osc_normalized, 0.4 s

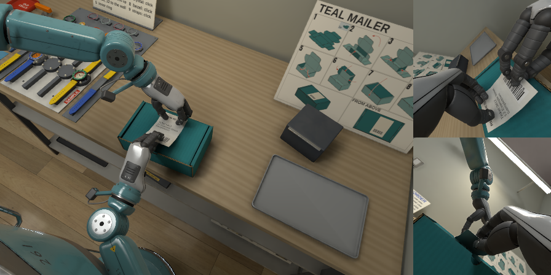R 429 -5 95, 88 4 -47, 47 0 88, 0, tips 15 42 124, 21 53 125, 4 54 125. L 513 -5 86, 7 1 -100, -16 99 0, 23, tips 15 -27 125, 21 -65 125, 4 -65 125. Base. Camera 184 -245 652, 48 20 -86, 43 -90 4

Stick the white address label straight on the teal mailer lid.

[0.000, 0.000, 0.000, 0.000, 0.000, 0.000, 1.00, 0.000, 0.000, 0.000, 0.000, 0.000, 0.000, 0.000, 0.000, 0.000, -0.037, -0.003, 0.106, 0.000, 0.000, 0.000, 0.44, 0.000, 0.000, 0.000, 0.000, -0.006, -0.001, 0.000, 0.000, 0.000, 0.000, 0.000, 0.000]
